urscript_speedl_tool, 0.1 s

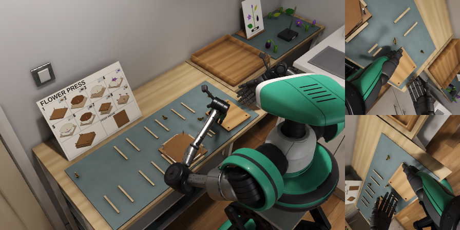R 319 1032 1153, -85 26 -46, 1 87 49, 30, tips 55 104 75, 27 143 97, 4 154 102, -17 142 101, -40 123 85. L 246 1031 1092, 61 27 75, 48 -87 -7, 30, tips 56 -104 74, 27 -143 97, 4 -153 102, -18 -145 97, -40 -123 85. Base. Camera 1173, 0 71 70, 100 0 0

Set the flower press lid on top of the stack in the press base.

speedl(in_tool([0.000, 0.005, -0.001, 0.00, 0.00, 0.00]), a=5) # right
rq_move(177) # right
set_thumb([0.000, 0.000, 0.000]) # right
set_index([0.000, 0.000, 0.000]) # right
set_middle([0.000, 0.000, 0.000]) # right
set_ring([0.000, 0.000, 0.000]) # right
set_little([0.000, 0.000, 0.000]) # right
speedl(in_tool([-0.002, -0.003, 0.000, 0.00, 0.00, 0.00]), a=5) # left
rq_move(176) # left
set_thumb([0.000, 0.000, 0.000]) # left
set_index([0.000, 0.000, 0.000]) # left
set_middle([0.000, 0.000, 0.000]) # left
set_ring([0.000, 0.000, 0.000]) # left
set_little([0.000, 0.000, 0.000]) # left
set_base([0.000, 0.000, 0.00])
